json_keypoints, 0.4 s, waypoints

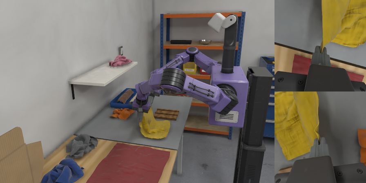R 514 -114 130, 17 42 -89, 99 -8 15, 3. L 515 111 131, 16 -20 -97, -99 -3 -16, 2. Base. Camera 148 1323 732, 28 -90 -32, -96 -29 -3
{"right": {"points": [493.2, -163.9, 237.5, 502.4, -112.9, 128.7, 524.7, -114.7, 132.1]}, "left": {"points": [494.9, 135.1, 247.1, 503.7, 110.3, 129.5, 525.4, 110.9, 133.0]}, "base": [0.0, 0.0, 0.000]}

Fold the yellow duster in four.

{"right": {"points": [552.9, -165.0, 197.7, 563.7, -113.9, 89.0, 586.6, -115.9, 92.8]}, "left": {"points": [556.2, 134.8, 207.3, 566.0, 109.8, 89.8, 588.6, 110.5, 93.8]}, "base": [0.3, 0.0, 0.000]}
